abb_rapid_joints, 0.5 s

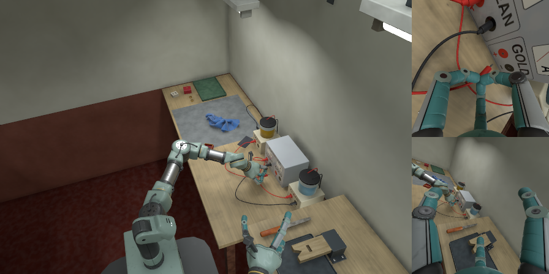R joints 89 42 -23 135 -126 88 -70, 395 -86 485, 61 79 -7, 79 -61 -1, 142, tips 0 -82 147, 71 41 147, -71 41 147. L joints 98 63 -110 93 -126 52 28, 634 427 48, 63 0 -78, 78 0 63, 1, tips 0 7 130, 9 -4 133, -8 -3 133. Torso joints 253. Base. Camera 129 -494 1285, 17 73 -67, 95 -29 -8
T_ROB_R: MoveAbsJ [89.4,42.2,-22.6,135.5,-126.2,87.5,-69.6], vmax, fine, tool0;
T_ROB_R: g_MoveTo 142.1;
T_ROB_R: Set_thumb [0.0,-81.8,146.7];
T_ROB_R: Set_index [70.7,40.8,146.7];
T_ROB_R: Set_middle [-70.7,40.8,146.7];
T_ROB_L: MoveAbsJ [97.9,63.2,-109.5,92.8,-126.1,52.3,27.5], vmax, fine, tool0;
T_ROB_L: g_MoveTo 1.4;
T_ROB_L: Set_thumb [0.0,6.9,130.0];
T_ROB_L: Set_index [9.5,-3.7,132.6];
T_ROB_L: Set_middle [-8.3,-3.4,133.0];
Set_torso [252.8];
Set_base [0.0,0.0,0.0];

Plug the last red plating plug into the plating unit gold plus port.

T_ROB_L: MoveAbsJ [97.2,61.6,-109.0,89.9,-124.7,51.5,26.2], vmax, fine, tool0;
T_ROB_L: g_MoveTo 0.0;
T_ROB_L: Set_thumb [0.0,4.0,128.5];
T_ROB_L: Set_index [0.0,0.2,125.8];
T_ROB_L: Set_middle [2.1,1.1,125.2];
